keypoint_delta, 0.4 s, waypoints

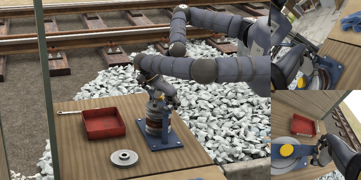R 70 763 1624, 0 100 0, -97 0 26, 19, tips 17 23 106, 17 70 107, 7 44 74, -10 40 66, -21 39 59. L 120 763 1438, 0 100 0, -97 0 26, 19, tips 17 -23 106, 17 -71 108, 7 -44 74, -10 -41 66, -22 -39 59. Base. Camera 929, 0 42 91, 100 1 0

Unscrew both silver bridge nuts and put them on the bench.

R500501499494499502508500498t501505500i501495500m500500500r500500499l500501500 L501500501507500498492500503t500495500i500506499m500500500r500500499l500500500 B500500500
